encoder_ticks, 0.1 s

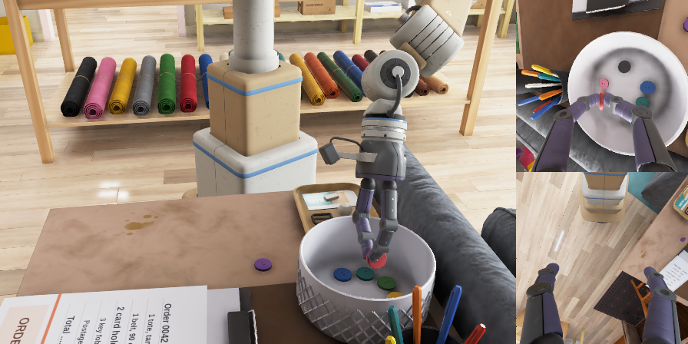R joints 125 -12 -99 75 -84 37 86, 347 2 438, 0 0 -100, 0 100 0, 126, tips 0 -74 146, 0 74 147. L joints -25 46 29 86 -43 -40 105, 279 666 101, 37 33 -86, -29 -84 -45, 0, tips 0 8 146, 0 -9 146. Torso joints 610. Camera 727 1023 538, -51 -70 -49, -81 59 0
3475,1911,922,2896,1096,2474,3025,126,0,-74,146,0,74,147,1762,2571,2373,3030,1561,1598,3239,0,0,8,146,0,-9,146,610

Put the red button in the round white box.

3475,1911,922,2896,1096,2474,3025,126,0,-74,146,0,74,147,1847,2559,2288,2906,1617,1607,3193,0,0,0,143,0,5,141,610
